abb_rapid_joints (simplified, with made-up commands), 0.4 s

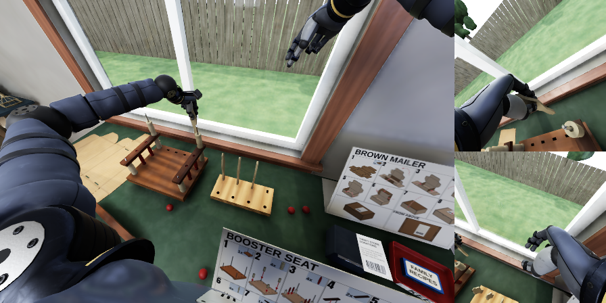R joints 116 9 -87 60 93 -68 56, 647 72 551, -1 39 -92, 99 11 3, 26, tips 15 26 124, 24 67 125, 6 67 125, -10 40 66, -21 39 60. L joints 92 69 -93 91 65 -55 41, 625 436 280, 8 2 -100, -98 -18 -8, 1, tips 15 -38 124, 24 -54 125, 7 -54 125, -10 -43 56, -22 -42 51. Torso joints 727. Base. Head 24 46. Camera 125 34 680, 64 29 -71, 41 -91 0
T_ROB_R: MoveAbsJ [116.4,9.2,-86.8,60.0,93.4,-67.5,56.4], v10, fine, tool0;
T_ROB_R: g_MoveTo 26.0;
T_ROB_R: Set_thumb [14.9,25.9,124.1];
T_ROB_R: Set_index [23.7,66.7,124.9];
T_ROB_R: Set_middle [6.1,67.2,124.9];
T_ROB_R: Set_ring [-9.9,40.1,66.0];
T_ROB_R: Set_little [-21.5,38.7,60.0];
T_ROB_L: MoveAbsJ [92.4,68.8,-93.3,90.8,64.8,-54.7,40.9], v10, fine, tool0;
T_ROB_L: g_MoveTo 1.3;
T_ROB_L: Set_thumb [15.3,-37.8,123.9];
T_ROB_L: Set_index [23.6,-54.1,125.4];
T_ROB_L: Set_middle [6.6,-54.3,125.1];
T_ROB_L: Set_ring [-10.0,-43.4,55.7];
T_ROB_L: Set_little [-21.9,-41.7,50.6];
Set_torso [726.6];
Set_base [0.0,0.0,0.0];
Set_head [24.4,45.6];

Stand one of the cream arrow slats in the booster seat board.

T_ROB_R: MoveAbsJ [116.4,9.0,-86.8,59.8,93.4,-67.5,56.2], v10, fine, tool0;
T_ROB_R: Set_thumb [14.9,25.3,123.8];
T_ROB_R: Set_middle [6.1,67.6,124.8];
T_ROB_R: Set_ring [-9.9,40.1,65.9];
T_ROB_R: Set_little [-21.2,38.7,60.1];
T_ROB_L: MoveAbsJ [86.7,77.7,-94.7,101.1,62.8,-48.4,39.9], v200, fine, tool0;
T_ROB_L: g_MoveTo 0.0;
T_ROB_L: Set_thumb [20.7,-76.0,101.8];
T_ROB_L: Set_index [18.9,-33.3,114.3];
T_ROB_L: Set_middle [4.3,-34.3,113.1];
T_ROB_L: Set_ring [-10.1,-43.6,55.6];
T_ROB_L: Set_little [-21.6,-41.7,50.5];
Set_base [-0.1,0.0,0.0];
